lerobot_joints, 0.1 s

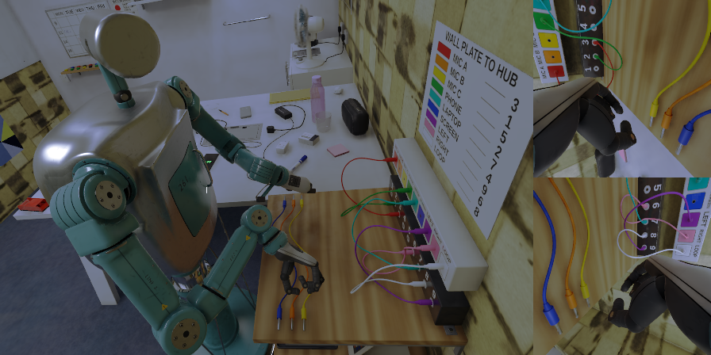R joints 24 22 -52 116 -20 -106 17, 412 -208 82, 1 -67 -74, 98 17 -14, 7, tips 18 31 106, 18 63 108, 7 43 74. L joints 23 24 -53 116 -19 -105 18, 409 211 71, 1 67 -74, -97 18 15, 7, tips 18 -31 106, 18 -63 108, 6 -44 74. Torso joints 355. Base. Camera 457 -626 778, -15 78 -60, 99 7 -15
{"right_j1.pos": 24.0, "right_j2.pos": 22.4, "right_j3.pos": -52.1, "right_j4.pos": 116.3, "right_j5.pos": -19.8, "right_j6.pos": -106.5, "right_j7.pos": 17.4, "right_grip.pos": 7, "right_thumb_x.pos": 17.6, "right_thumb_y.pos": 31.0, "right_thumb_z.pos": 106.5, "right_index_x.pos": 17.7, "right_index_y.pos": 62.9, "right_index_z.pos": 108.0, "right_middle_x.pos": 6.5, "right_middle_y.pos": 43.4, "right_middle_z.pos": 73.7, "left_j1.pos": 23.2, "left_j2.pos": 23.6, "left_j3.pos": -52.7, "left_j4.pos": 115.7, "left_j5.pos": -19.3, "left_j6.pos": -104.5, "left_j7.pos": 18.3, "left_grip.pos": 8, "left_thumb_x.pos": 17.8, "left_thumb_y.pos": -31.0, "left_thumb_z.pos": 106.3, "left_index_x.pos": 17.9, "left_index_y.pos": -63.3, "left_index_z.pos": 107.6, "left_middle_x.pos": 6.4, "left_middle_y.pos": -43.6, "left_middle_z.pos": 74.5, "t1.pos": 355.1, "forward.pos": 0.0, "left.pos": 0.0, "turn_left.pos": 0.0}

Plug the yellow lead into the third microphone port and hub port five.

{"right_j1.pos": 22.8, "right_j2.pos": 18.8, "right_j3.pos": -50.6, "right_j4.pos": 107.7, "right_j5.pos": -22.2, "right_j6.pos": -107.2, "right_j7.pos": 22.7, "right_grip.pos": 8, "right_thumb_x.pos": 17.6, "right_thumb_y.pos": 31.1, "right_thumb_z.pos": 106.5, "right_index_x.pos": 17.5, "right_index_y.pos": 62.6, "right_index_z.pos": 108.0, "right_middle_x.pos": 6.5, "right_middle_y.pos": 43.5, "right_middle_z.pos": 73.9, "left_j1.pos": 22.9, "left_j2.pos": 19.5, "left_j3.pos": -51.9, "left_j4.pos": 107.9, "left_j5.pos": -21.9, "left_j6.pos": -106.0, "left_j7.pos": 22.7, "left_grip.pos": 8, "left_thumb_x.pos": 17.8, "left_thumb_y.pos": -31.1, "left_thumb_z.pos": 106.3, "left_index_x.pos": 17.1, "left_index_y.pos": -63.0, "left_index_z.pos": 107.5, "left_middle_x.pos": 6.4, "left_middle_y.pos": -43.6, "left_middle_z.pos": 74.7, "t1.pos": 355.1, "forward.pos": 0.2, "left.pos": 0.0, "turn_left.pos": 0.0}
